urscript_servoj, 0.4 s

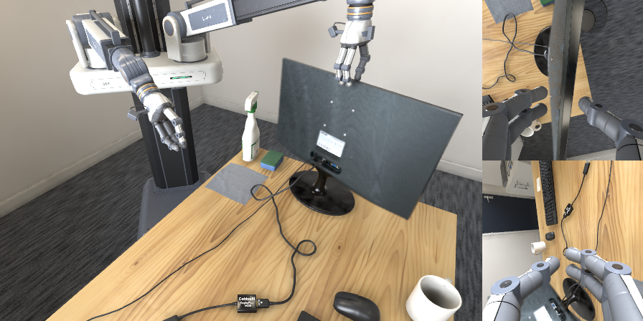R joints -23 85 24 12 -32 159, 626 103 288, 69 41 -60, -46 -39 -80, 6, tips 0 -12 145, 12 11 147, -12 11 147. L joints 38 105 266 0 -99 -102, 595 592 410, 8 6 -99, -43 90 2, 37, tips 0 28 145, 12 -26 146, -12 -26 147. Torso joints 716. Camera 1268 141 680, -79 16 -59, 20 98 -1
servoj([-0.3993, 1.4776, 0.024, 0.2118, -0.5585, 2.7803]) # right
rq_move(243) # right
set_thumb([0.000, -0.012, 0.145]) # right
set_index([0.012, 0.011, 0.147]) # right
set_middle([-0.012, 0.011, 0.147]) # right
servoj([0.6596, 1.8344, 0.266, 0.0004, -1.7272, -1.7831]) # left
rq_move(180) # left
set_thumb([0.000, 0.028, 0.145]) # left
set_index([0.012, -0.026, 0.146]) # left
set_middle([-0.012, -0.026, 0.147]) # left
set_torso([0.716])

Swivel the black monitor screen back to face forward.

set_thumb([0.000, -0.012, 0.146]) # right
set_index([0.012, 0.012, 0.147]) # right
servoj([0.6549, 1.8191, 0.265, -0.0067, -1.7185, -1.7803]) # left
rq_move(181) # left
set_middle([-0.012, -0.026, 0.146]) # left
